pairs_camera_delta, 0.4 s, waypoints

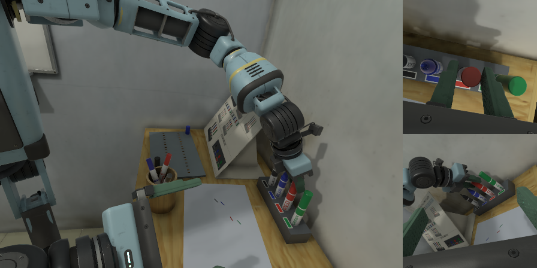R 2 130 299, 83 -9 55, 27 93 -26, 110. L 256 132 573, 39 77 51, 14 50 -85, 29. Base. Camera 503, 11 -87 -49

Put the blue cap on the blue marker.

R: position x=+0 y=+0 z=+0 | L: position x=-12 y=-45 z=-17 rotation rx=+0.2 ry=-1.8 rz=-0.9 | base forward=+0 left=+0 turn_left=+0.0
